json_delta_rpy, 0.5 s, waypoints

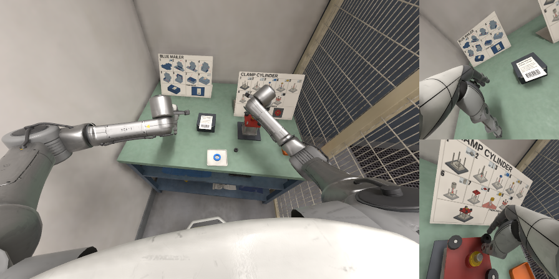R 706 -415 141, 0 2 -100, 66 -75 -1, 13, tips 15 31 134, 17 75 135, 6 46 79, -10 44 71. L 643 81 209, 0 0 -100, -100 0 0, 104, tips 9 10 133, 25 -112 135, 6 -113 135, -11 -113 131. Base. Camera 128 -12 755, 57 -9 -82, -16 -99 0

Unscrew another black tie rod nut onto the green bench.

{"right": {"position": {"x": 0.8, "y": 1.2, "z": 0.2}, "rotation": {"roll": -1.0, "pitch": 0.4, "yaw": -1.0}, "grip": 0.00, "thumb": {"thumb_x": 1.4, "thumb_y": 17.5, "thumb_z": -5.4}, "index": {"index_x": 2.4, "index_y": -18.7, "index_z": -4.7}, "middle": {"middle_x": 0.1, "middle_y": 0.7, "middle_z": -5.8}, "ring": {"ring_x": 0.0, "ring_y": 0.0, "ring_z": -5.4}}, "left": {"position": {"x": 0.0, "y": 0.8, "z": 0.0}, "rotation": {"roll": -0.1, "pitch": 0.0, "yaw": 0.0}}}
